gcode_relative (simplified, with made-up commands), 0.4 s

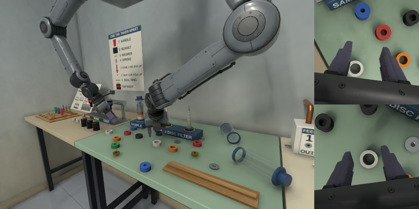R 166 40 861, 41 34 -85, 64 -77 0, 52. L 156 340 887, 43 -32 -84, -59 -81 1, 52. Base. Camera -367 -381 1130, 78 60 -19, 60 -80 -4

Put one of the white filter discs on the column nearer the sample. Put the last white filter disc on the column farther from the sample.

T2 G91 G1 X-18.6 Y32.1 Z-23.1 A0.5 B0.1 C5.3 S51.7
